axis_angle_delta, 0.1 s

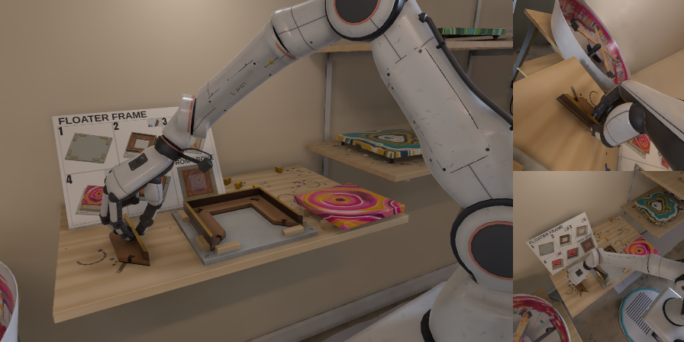R 656 334 875, 27 2 -96, 6 100 4, 3, tips 22 56 174, 33 80 177, 9 81 176, -14 58 84, -30 58 76. Base. Camera -117 502 1240, 80 -52 -30, -55 -84 -2

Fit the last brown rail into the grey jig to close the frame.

position: 0.0 0.0 -0.1; rotation: -0.92 -0.27 0.28 0.1; gripper: 0.0; thumb: 0.1 1.3 -0.4; index: -0.1 -0.7 -0.2; middle: 0.0 -0.6 -0.2; ring: 0.0 0.1 -0.4; little: 0.0 0.1 -0.3
base: 0.0 0.0 0.0
